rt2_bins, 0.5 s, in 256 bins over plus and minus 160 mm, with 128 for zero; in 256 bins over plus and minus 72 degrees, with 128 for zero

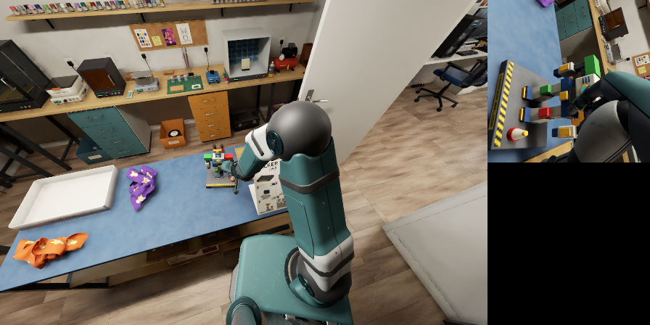R 456 296 990, 35 -14 -93, 46 89 4, 44, tips 15 6 124, 15 88 125, 6 43 74. Base. Head 7 53. Camera 13 183 1686, 59 8 -80, 13 -99 0

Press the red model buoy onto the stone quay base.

0 107 106 215 131 129 124 130 128 128 128 128 128 128 128 128 128 128 128 128 128 128
